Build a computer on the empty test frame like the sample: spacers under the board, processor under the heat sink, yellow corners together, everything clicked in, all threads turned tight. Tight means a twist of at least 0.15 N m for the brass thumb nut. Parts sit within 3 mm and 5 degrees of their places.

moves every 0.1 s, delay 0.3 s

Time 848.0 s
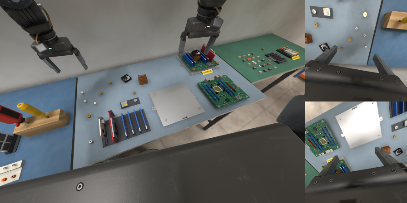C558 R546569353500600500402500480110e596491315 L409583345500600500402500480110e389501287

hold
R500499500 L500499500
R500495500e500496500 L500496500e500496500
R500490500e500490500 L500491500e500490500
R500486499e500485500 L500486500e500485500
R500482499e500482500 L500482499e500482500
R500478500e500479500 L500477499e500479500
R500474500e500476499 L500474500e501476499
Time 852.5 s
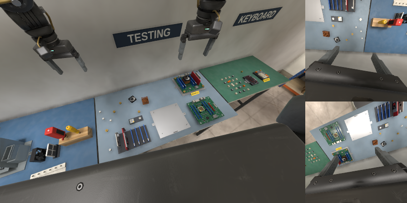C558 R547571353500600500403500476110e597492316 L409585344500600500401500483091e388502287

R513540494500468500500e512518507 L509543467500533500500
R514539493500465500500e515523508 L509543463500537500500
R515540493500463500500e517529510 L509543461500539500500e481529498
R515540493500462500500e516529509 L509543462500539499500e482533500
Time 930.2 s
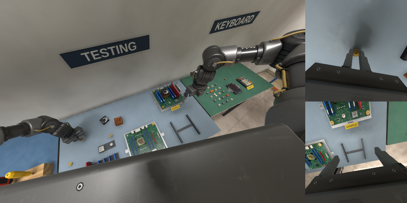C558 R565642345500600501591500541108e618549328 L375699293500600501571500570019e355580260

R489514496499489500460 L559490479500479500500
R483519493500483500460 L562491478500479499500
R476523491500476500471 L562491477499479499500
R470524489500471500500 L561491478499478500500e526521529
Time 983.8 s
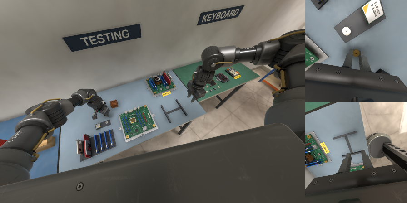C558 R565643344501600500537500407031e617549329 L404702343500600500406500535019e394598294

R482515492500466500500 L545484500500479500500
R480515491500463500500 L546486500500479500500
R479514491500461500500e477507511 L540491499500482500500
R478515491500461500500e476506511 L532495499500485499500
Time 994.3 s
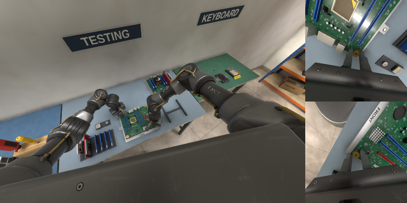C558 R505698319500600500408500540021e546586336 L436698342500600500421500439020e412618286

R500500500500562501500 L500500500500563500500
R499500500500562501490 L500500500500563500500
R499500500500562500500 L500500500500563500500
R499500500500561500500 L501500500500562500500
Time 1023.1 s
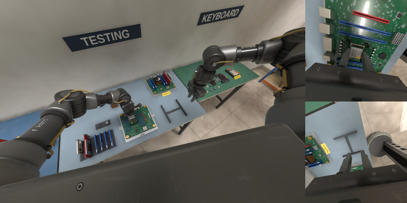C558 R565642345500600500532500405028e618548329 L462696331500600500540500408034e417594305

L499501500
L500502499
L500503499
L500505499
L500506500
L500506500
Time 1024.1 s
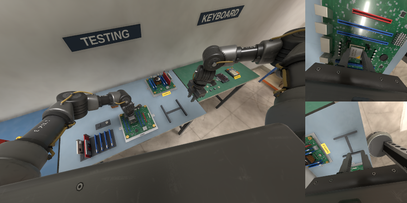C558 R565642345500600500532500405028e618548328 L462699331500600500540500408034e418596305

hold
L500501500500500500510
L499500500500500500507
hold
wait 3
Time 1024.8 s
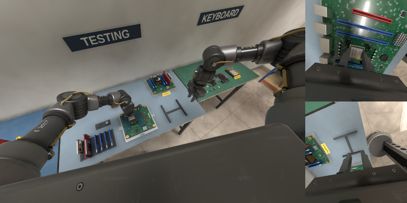C558 R565642345500600500532500405028e618548329 L462699331500600500540500408040e418596305

hold
L500495500
L499490500500499500500
L494487500500496500500
L487487499500493501500
L479490498500489500500
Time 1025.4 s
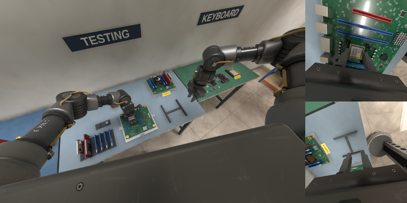C558 R565642345500600500532500405028e618548328 L462697331500600500540500408041e418595305

L471494497500484500500
L461497497500479500500
L454498497500475500492
L447500497500471500500
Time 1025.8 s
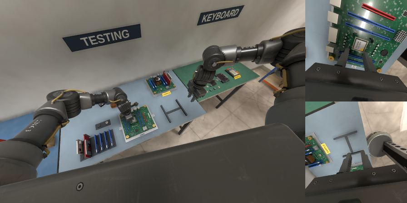C558 R565642345499600500532500405028e618548329 L456693330500600500551500414041e411593305

L443502496500469500500
L444504496500469500500e464498479
L448505497500471500500
L454507497500475500500
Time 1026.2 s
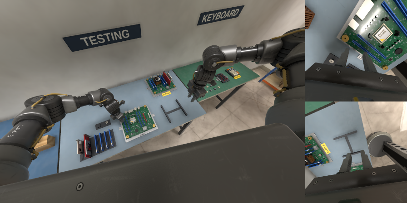C558 R565642345500600500532500405028e618548328 L433692329500600500583500443041e392592296

L461508497500479500500
L471509498500484500500
L479509499500488500500
L488510499500493500500
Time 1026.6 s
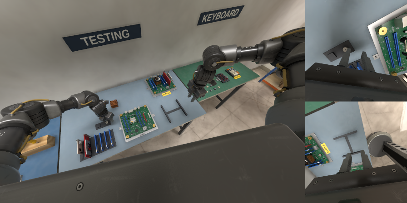C558 R565642345500600500532500405028e618547329 L416695328500600500597500474033e383592290

L494510499500497501500
L498506500
L500503500
L500501500
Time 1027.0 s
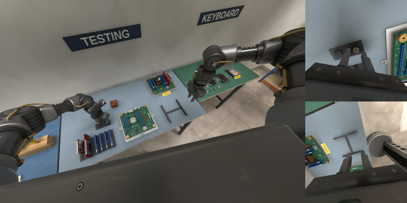C558 R565642345500600500532500405028e618547329 L408699327500600500599500489033e381594286

hold
hold
L501503500500500499500
L502507499
L502508499
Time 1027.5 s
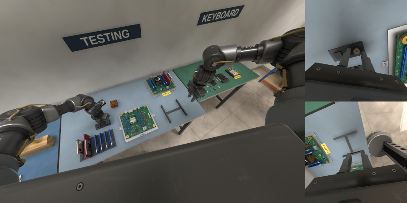C558 R565642345500600500532500405028e618547329 L407700327499600500599501489033e381595286

L501507499
hold
hold
hold
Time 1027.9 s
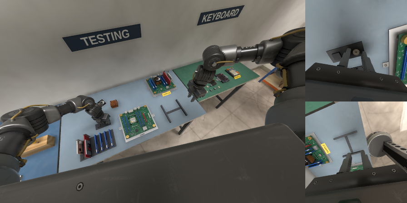C558 R565642345500600500532500405028e618547328 L408702327500600500599500489033e382596286

L500500500501500500482
hold
hold
hold
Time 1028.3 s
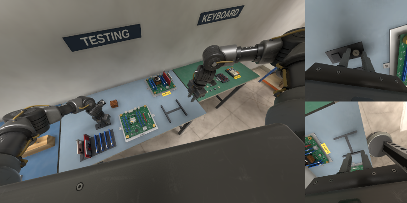C558 R565642345500600500532500405028e618547329 L408703327500600500599500489033e382597286

hold
hold
L500500500500500500496
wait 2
L501495500499500500500
L504491499
L511487498
L518486494
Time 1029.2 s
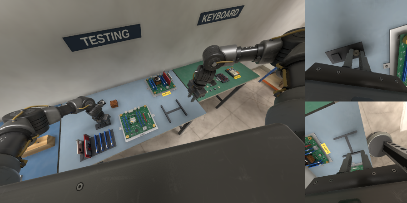C558 R565642345500600500532500405028e618547329 L408703327500600500599500489018e382596285

L527485492
L535486490
L545488488
L552489486
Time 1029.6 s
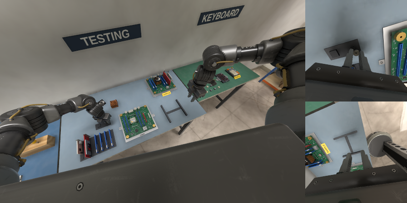C558 R565642345500600500532500405028e618547328 L412698326500600500599500489018e381595286

L556492484
L557495484
L559498483
L557500484e540506519
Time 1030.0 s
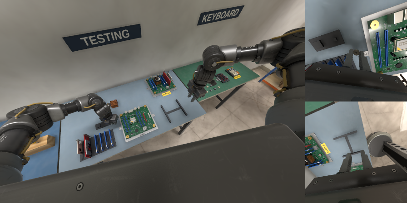C558 R565642345500600500532500405028e618547329 L430693321500600500599500489018e386596289

L551502486e539501519
L543504488e536503514
L535507490
L527508492
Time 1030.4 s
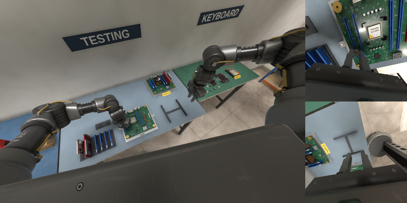C558 R565642345500600500532500405028e618547329 L453692314500600500599500489018e400600296

L517509495
L510509497
L504506498
L501503499
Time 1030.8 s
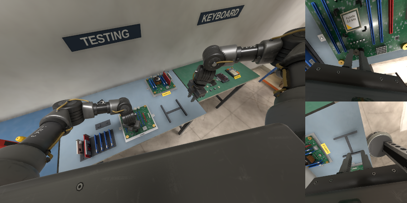C558 R565642345500600500532500405028e618547328 L470695310500600499599500489018e415603299

hold
hold
hold
hold
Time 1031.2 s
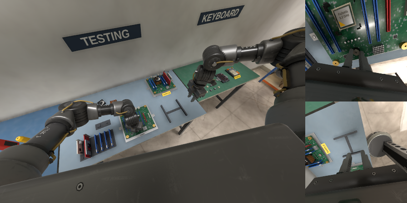C558 R565642345500600500532500405028e618547328 L471697309500600500599500489018e416604299

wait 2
L499500499
L499501499
L499503499
L500505499
L500505499501500500500
L500503500
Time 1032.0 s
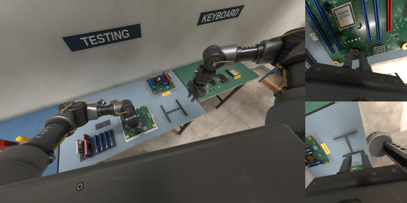C558 R565642345500600500532500405028e618547328 L471697309500600500599500489018e416605299

hold
L499500500
hold
hold
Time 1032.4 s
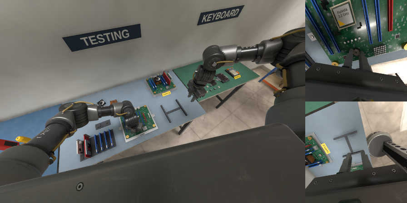C558 R565642345500600500532500405028e618547329 L471699309500600500599500489018e416606298

hold
hold
hold
L499500500500500500510
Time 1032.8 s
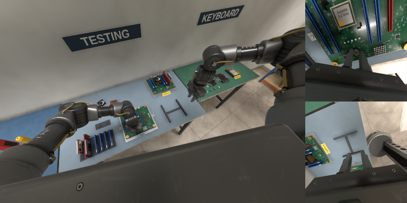C558 R565642345500600500532500405028e618547329 L471699309500600500599500489018e416605298

L499500500500500500507
hold
hold
hold
hold
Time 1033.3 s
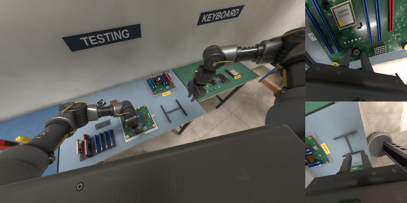C558 R565642345500600500532500405028e618547328 L471699309500600500599500489027e416605298

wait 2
L501498501
L501496502499500500500
L501496501
hold
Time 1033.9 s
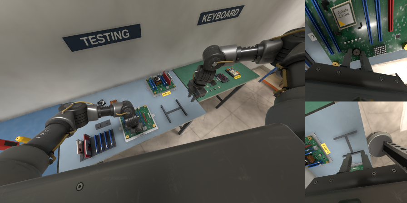C558 R565642345500600500532500405028e618547328 L471699309500600500599500489025e416605298

L500499500
L500499500500500500487
hold
hold
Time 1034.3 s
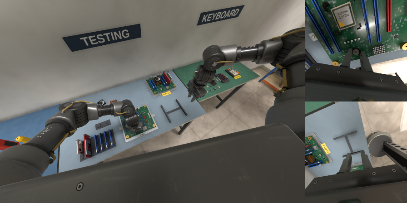C558 R565642345500600500532500405028e618547328 L471697309500600499599500489025e416605299

hold
hold
hold
L500502500
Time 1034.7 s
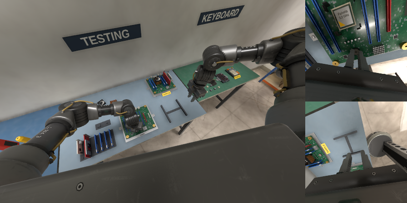C558 R565642345500600500532500405028e618547328 L472697309500600499599500489012e416605299

L499505500501500500500
L499506500
L499507500
L499509500
L499511500
L499511500
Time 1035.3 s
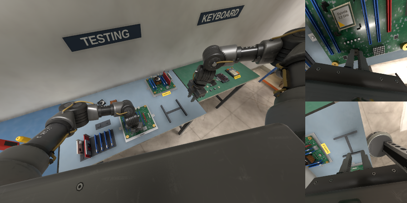C558 R565642345500600500532500405028e618547329 L472698310500600500599500489012e416605299

hold
hold
L499506500
L499501500499500500500
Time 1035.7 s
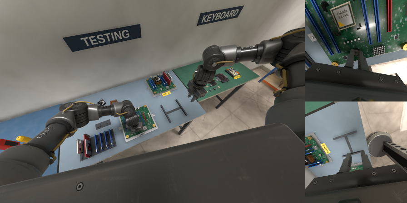C558 R565642345500600500532500405028e618548329 L471699310500600501599500489012e416605299

L498496500
L496491499500499500500
L491487497500497500500
L484487495500495500500e483488502
L474491492500492500500e475485501
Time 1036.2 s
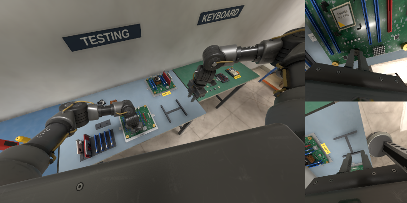C558 R565642345500600500532500405028e618547328 L471698309500600499599500489012e416605298

L466494490500490500500
L457496488500487500500
L450497487500484500506
L446499485500483500500
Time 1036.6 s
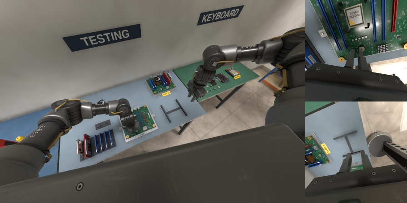C558 R565642345499600500532500405028e618547329 L465693308500600500600500496012e409601299

L446499484500484500500
L451499486500485500500
L459500489500487500500
L468501491500490500500
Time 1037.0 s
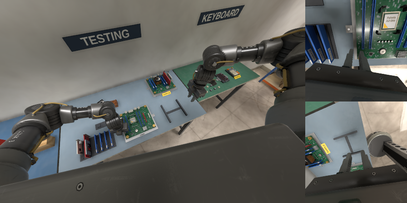C558 R565642345500600500532500405028e618547328 L446692302500600500599500517018e391598291

L476503493499492500500
L485505496
L492507498500498500500
L498505499
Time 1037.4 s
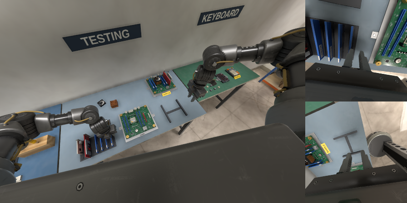C558 R565642345500600500532500405028e618547328 L427692297500600500593500536018e374595278

L500503500
hold
hold
hold
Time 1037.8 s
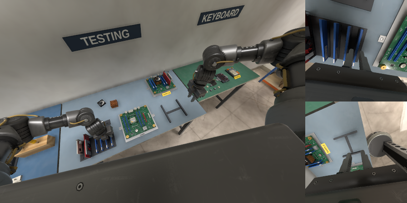C558 R565642345500600500532500405028e618547329 L424694296500600500592500539018e373596276

L501506500500499500500
L502512500
L501515499500499501500
L500512499e504504501
L500507500
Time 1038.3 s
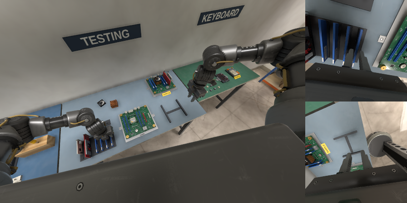C558 R565642345500600500532500405028e618547329 L424696296500600500592500540018e374598276

hold
hold
L500500500500500500482
hold
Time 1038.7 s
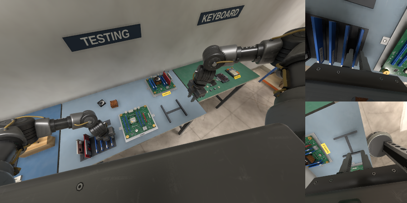C558 R565642345500600500532500405028e618547328 L424700296499600500591501540018e375599276

hold
hold
hold
hold
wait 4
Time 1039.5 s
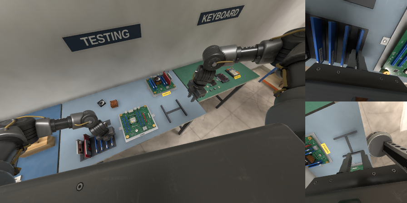C558 R565642345500600500532500405028e618547329 L424700296499600500591501540005e375599276

L501494500501500499500
L502487501
L507482506
L513482509
L522483515
L529485520
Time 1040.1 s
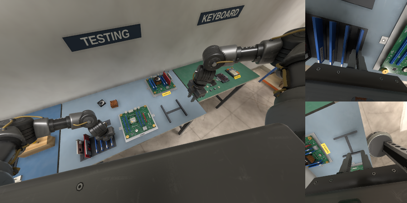C558 R565642345500600500532500405028e618547328 L425698296500600501591499540004e374598276

L537486526
L543487531
L549491534
L551494536
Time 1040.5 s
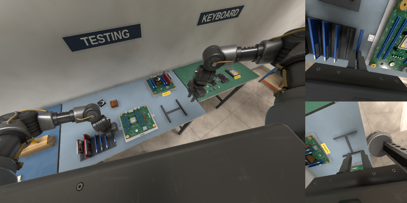C558 R565642345500600500532500405028e618547329 L435690303500600501591499540004e383596287

L552498536
L551500536
L546502533
L541503529
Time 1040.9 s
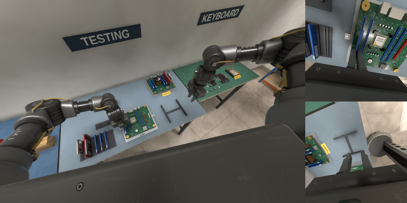C558 R565642345500600500532500405028e618547329 L452687316500600500591500540004e398596297

L533506523
L525508518
L517509512
L510508507
